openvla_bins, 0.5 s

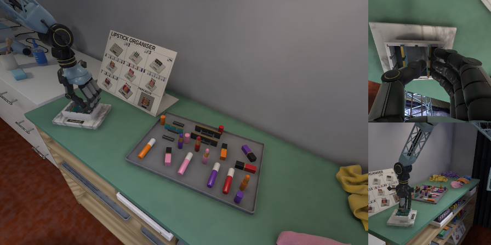R -416 -80 837, 5 76 64, 99 2 -11, 12, tips 0 -19 176, 30 18 178, 0 16 178, -30 16 178. Camera 581, 8 -76 -65

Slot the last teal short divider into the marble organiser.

190 123 108 130 94 101 20 128 128 128 128 128 128 128 128 128 128 128 128
